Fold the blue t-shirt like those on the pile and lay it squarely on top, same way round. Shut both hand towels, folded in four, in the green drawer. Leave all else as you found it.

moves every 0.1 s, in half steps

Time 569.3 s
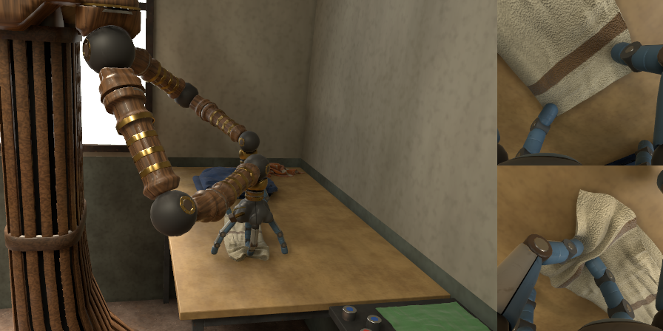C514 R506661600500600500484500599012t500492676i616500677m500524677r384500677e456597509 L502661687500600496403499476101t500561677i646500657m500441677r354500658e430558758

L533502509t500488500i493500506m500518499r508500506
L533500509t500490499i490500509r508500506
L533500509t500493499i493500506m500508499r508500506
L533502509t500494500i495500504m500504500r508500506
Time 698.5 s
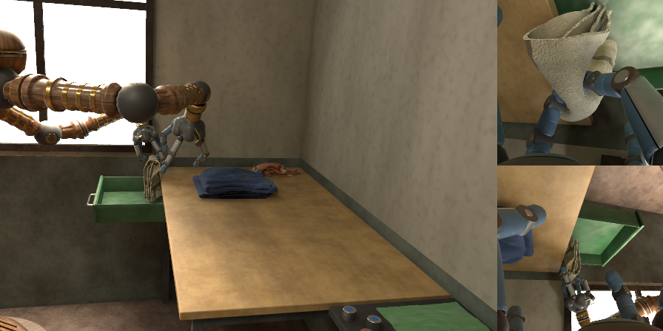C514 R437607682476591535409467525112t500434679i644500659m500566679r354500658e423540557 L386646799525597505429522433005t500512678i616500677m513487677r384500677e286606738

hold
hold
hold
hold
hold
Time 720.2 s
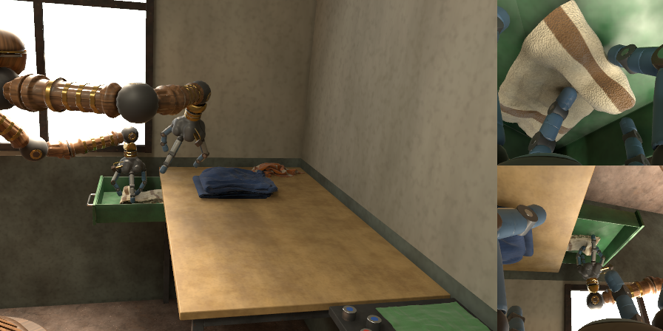C514 R437607682476591535409466525112t500434679i644500659m500566679r354500658e423540557 L365683786504600501403504475057t500557679i610500679m500480679r396500679e274622731

L488492496499500504500
L490492498499500504500
L490492498498500506500
L490492498
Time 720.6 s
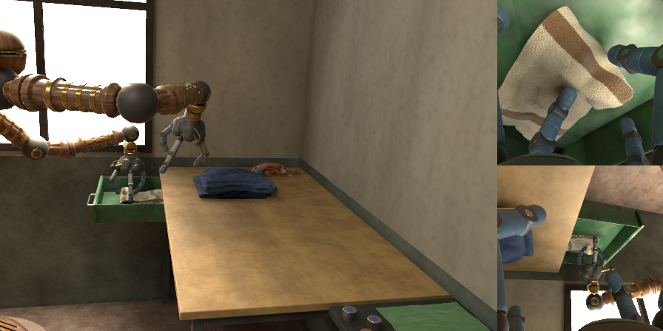C514 R437607682476591535409467525112t500434679i644500659m500566679r354500658e423540557 L364682786500600500403500475057t500557679i610500679m500480679r396500679e274621731

hold
hold
hold
L500496497
L502492497499500502500
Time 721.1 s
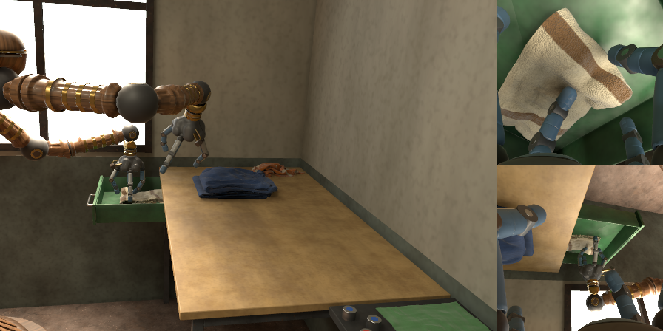C514 R437607682476591535409467525112t500434679i644500659m500566679r354500658e423540557 L363681786500600500403500475057t500557679i610500679m500480679r396500679e274621731

L505490496499500504500
L506492495
L506492495500500503500
L506492495499500504500
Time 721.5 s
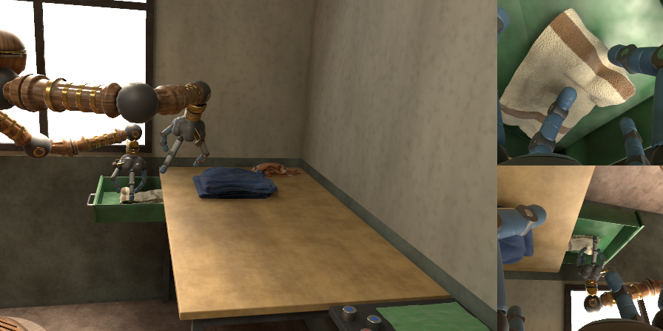C514 R437607682476591535409467525112t500434679i644500659m500566679r354500658e423540557 L365680785497600500403497475057t500557679i610500679m500480679r396500679e277619732

L506494495499500504500
L506496495498500503500
L508494496498500503500
L508496496499500504500
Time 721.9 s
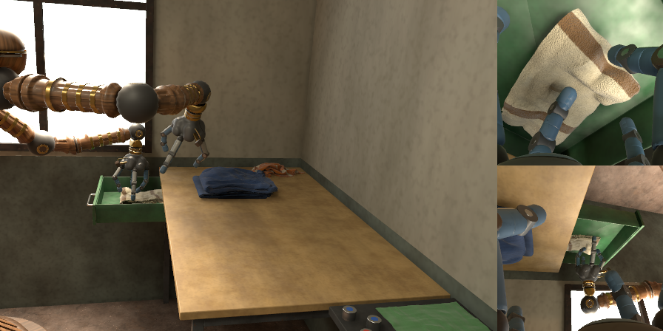C514 R437607682476591535409467525112t500434679i644500659m500566679r354500658e423540557 L367679784493600498403493475057t500557679i610500679m500480679r396500679e281616732

L508500496
L510498497500500503500
L510498497500500503500
L508500496498500503500
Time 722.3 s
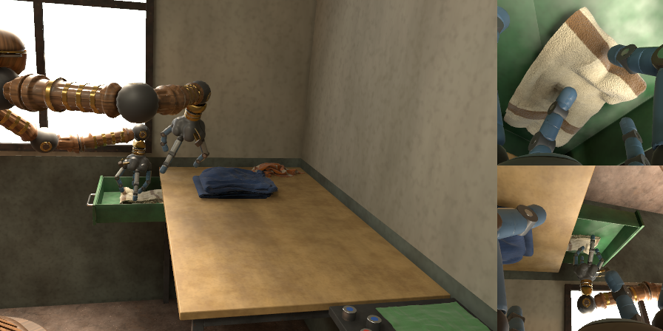C514 R437607682476591535409467525112t500434679i644500659m500566679r354500658e423540557 L369679783490600498404490475057t500557679i610500679m500480679r396500679e284613733

L508500496
L510498497500500503500
L508500496500500503500
L510500497500500503500
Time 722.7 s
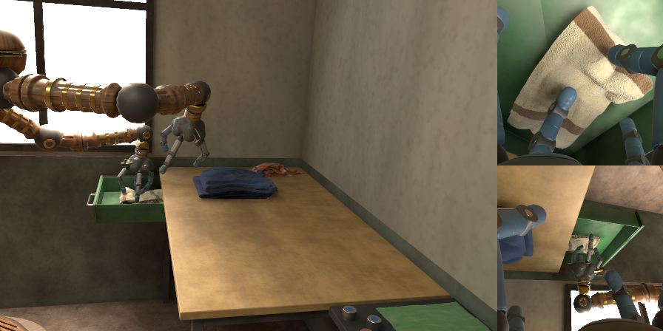C514 R437607682476591535409467525112t500434679i644500659m500566679r354500658e423540557 L372680782488599498404488475057t500557679i610500679m500480679r396500679e288609733

L508500499499500504500
L507500497499500504500
L504504498499500502500
L498506499499500502500
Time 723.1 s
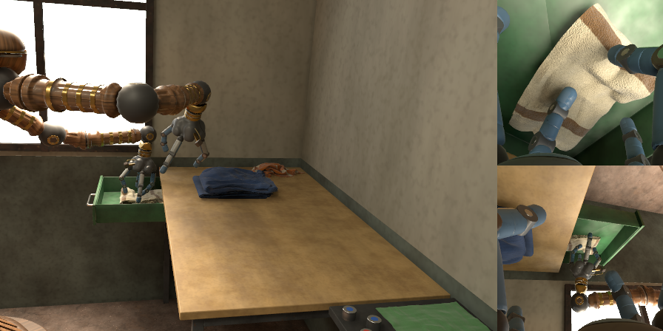C514 R437607682476591535409467525112t500434679i644500659m500566679r354500658e423540557 L374681782485599497404485475057t500557679i610500679m500480679r396500679e293605733

L497508498
L498508499
L498508499
L497508498
